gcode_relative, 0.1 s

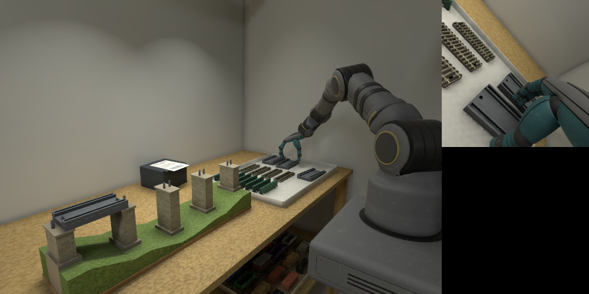R 501 -390 885, 2 0 -100, 100 1 2, 64, tips 13 1 105, 18 78 105, 3 78 105. Base. Camera 6 622 1181, 64 -74 -23, -76 -65 -1

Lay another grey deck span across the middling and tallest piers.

G91 G1 X0.7 Y0.1 Z0.2 A0.0 B-0.1 C0.0 S64.0
